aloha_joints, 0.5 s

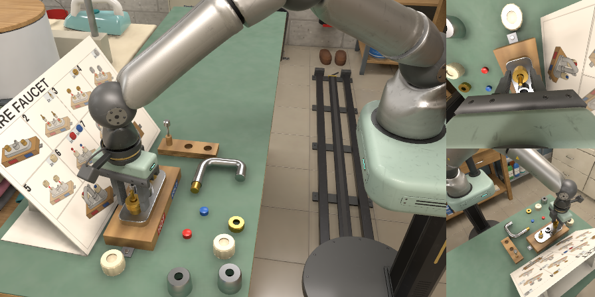R joints -28 53 2 70 -2 57 -48, 607 320 74, 0 0 -100, 98 -18 0, 40. Torso joints 513. Camera 334 832 644, 14 -77 -62, -99 -17 -1
[-0.493, 0.929, 0.040, 1.214, -0.042, 0.995, -0.846, 0.36, 0.513]

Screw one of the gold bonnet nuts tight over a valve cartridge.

[-0.350, 0.948, 0.297, 1.215, -0.282, 1.014, -1.809, 0.36, 0.513]
